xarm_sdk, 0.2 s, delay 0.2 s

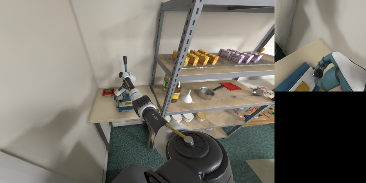R 584 -365 83, 0 0 -100, 36 93 0, 21, tips 15 27 124, 24 63 125, 6 64 125, -10 42 56, -22 42 51. Base. Head -44 38. Camera 62 -64 658, 56 -54 -63, -69 -72 1
arm.set_servo_cartesian([583.8, -365.4, 83.1, -179.8, -0.1, 158.9])
arm.set_gripper_position(187)
arm.move_thumb(15.3, 27.3, 123.9)
arm.move_index(24.0, 62.6, 125.2)
arm.move_middle(5.8, 64.1, 125.0)
arm.move_ring(-10.4, 42.2, 56.1)
arm.move_little(-22.0, 41.7, 50.7)
base.move(0.0, 0.0, 0.0)
head.move(-43.8, 38.0)

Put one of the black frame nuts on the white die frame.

arm.set_servo_cartesian([583.7, -364.6, 79.1, -179.8, -0.2, 158.3])
arm.set_gripper_position(57)
arm.move_thumb(16.2, 40.8, 120.2)
arm.move_index(22.7, 56.3, 123.1)
arm.move_middle(6.4, 57.7, 122.9)
arm.move_ring(-10.7, 42.4, 55.8)
arm.move_little(-21.6, 41.7, 50.6)
base.move(0.1, -0.1, 0.0)
